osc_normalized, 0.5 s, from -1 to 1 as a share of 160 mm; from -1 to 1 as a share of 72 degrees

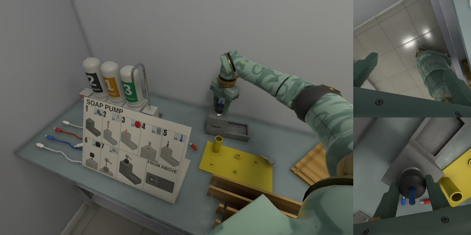R 495 -474 152, 0 0 -100, -99 -15 0, 43. L 470 393 360, 0 0 -100, 0 -100 0, 110. Base. Camera 102 -38 655, 61 -34 -72, -49 -87 0

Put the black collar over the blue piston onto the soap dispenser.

[0.000, 0.000, 0.000, 0.000, -0.002, -0.779, 0.38, 0.000, 0.000, 0.000, 0.000, 0.000, 0.000, -1.00, 0.000, 0.000, 0.000]
